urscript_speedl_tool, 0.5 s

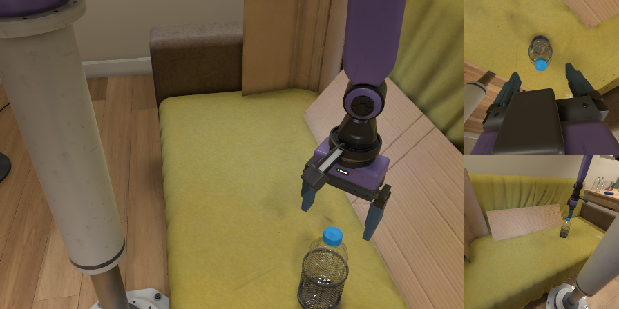R 168 486 460, 0 100 0, 81 0 -58, 94. Camera 721, 0 62 78, 100 0 0

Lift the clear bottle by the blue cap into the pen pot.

speedl(in_tool([-0.001, 0.000, -0.075, -0.01, 0.00, 0.00]), a=5)
rq_move(1)
